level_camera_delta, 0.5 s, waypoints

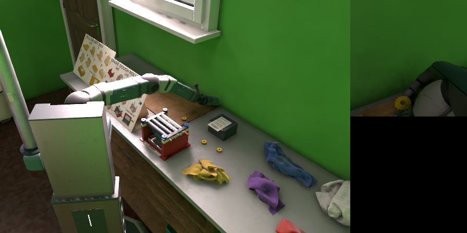R 248 1006 1514, 3 73 68, 100 0 -5, 17, tips 15 24 124, 16 70 126, 6 43 74. Base. Camera 1890, 1 59 80, 100 -2 0

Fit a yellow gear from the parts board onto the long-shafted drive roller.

R500500500500500500483t500506499i500492499m500500499 B500500500
